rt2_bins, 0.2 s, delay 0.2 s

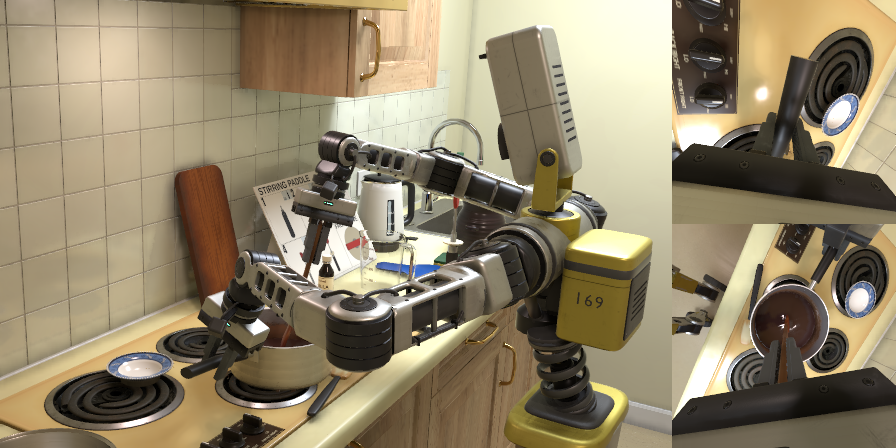R 430 170 242, 9 25 -96, 69 68 24, 9. L 465 402 93, 41 4 -91, 91 2 42, 23. Base. Camera -375 1341 673, 52 -81 -25, -83 -55 4

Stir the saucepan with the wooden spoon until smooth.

0 137 142 129 133 125 129 255 128 128 128 128 128 128 215 128 128 128
